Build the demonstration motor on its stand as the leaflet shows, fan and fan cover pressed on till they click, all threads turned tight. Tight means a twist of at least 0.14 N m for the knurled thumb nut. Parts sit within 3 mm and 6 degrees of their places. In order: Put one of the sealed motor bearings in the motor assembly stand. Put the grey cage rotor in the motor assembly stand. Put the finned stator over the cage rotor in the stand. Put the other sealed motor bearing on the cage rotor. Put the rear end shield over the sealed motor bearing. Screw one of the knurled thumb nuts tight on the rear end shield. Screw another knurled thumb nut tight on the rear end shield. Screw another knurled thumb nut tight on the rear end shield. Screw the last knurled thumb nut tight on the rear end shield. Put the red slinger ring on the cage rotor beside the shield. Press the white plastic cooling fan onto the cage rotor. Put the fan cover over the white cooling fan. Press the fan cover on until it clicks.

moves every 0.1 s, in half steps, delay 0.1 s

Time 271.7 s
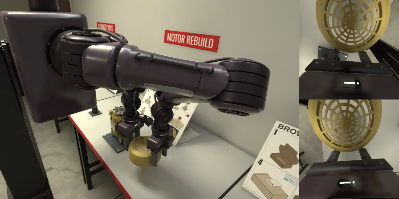C525 R512626389501600500560500580060e541526330 L483627412500600501440500420060e460529475

R467416547e509462550 L478416541e474410538
R461424556e507448573 L472424546e463416545
R457432565e503430586 L466432555e450434550
R453440570e494434591 L463440562498498499500e436452556
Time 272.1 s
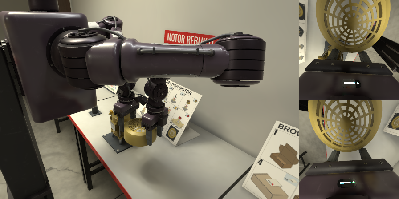C525 R506612399500600500560500580060e542519339 L477612421500600501441501420060e455515482

R451450576e486440596 L460450567e427448551
R449458579502498501500e478450597 L458458571e418440547
R448464581e469450596 L457464572e409456546
R447468582e463458591 L455468574500498500500
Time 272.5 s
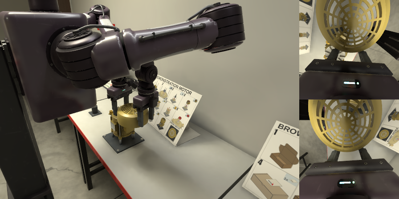C525 R497602415500600500560500580060e539505360 L468602437500600500441500419060e439503493

R447472582 L454472575
R447476582 L455476574
R448482581 L457484572
R451490576502498501500 L460492567
